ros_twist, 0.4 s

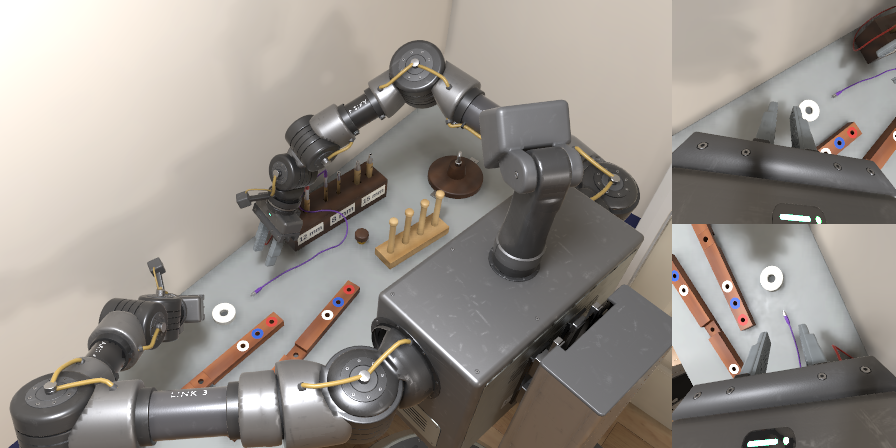R 542 89 114, -1 42 -91, 99 -12 -7, 40. L 550 287 111, 50 -40 -77, -62 -79 0, 19. Base. Camera -201 540 1246, 48 -42 -77, -65 -76 1

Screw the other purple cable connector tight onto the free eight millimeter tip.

right_twist: {linear: {x: 0.000, y: 0.059, z: -0.126}, angular: {x: -0.03, y: -0.12, z: 0.43}}
right_gripper: {position: 0.040}
left_twist: {linear: {x: 0.001, y: 0.001, z: 0.000}, angular: {x: 0.00, y: 0.00, z: 0.00}}
left_gripper: {position: 0.019}
cmd_vel: {linear: {x: 0.000, y: 0.000}, angular: {z: 0.000}}
